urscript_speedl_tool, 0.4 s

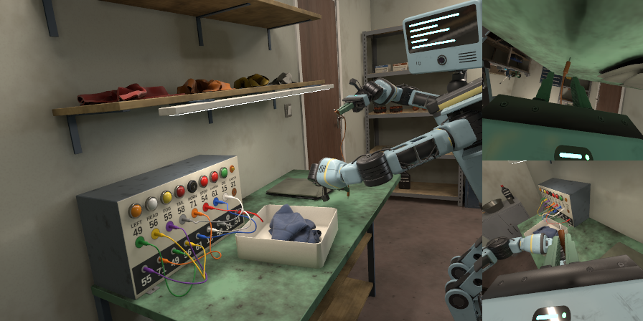R 424 143 1526, -84 34 -42, -44 0 90, 11. L 413 491 1506, 64 54 55, -65 0 76, 34. Base. Camera 560, -2 20 98, 99 10 0

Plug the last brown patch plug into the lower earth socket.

speedl(in_tool([0.000, 0.000, 0.000, 0.00, 0.00, 0.00]), a=5) # right
rq_move(255) # right
speedl(in_tool([0.006, 0.021, 0.111, -0.15, 0.10, 0.20]), a=5) # left
rq_move(177) # left
set_base([0.000, 0.000, 0.000])
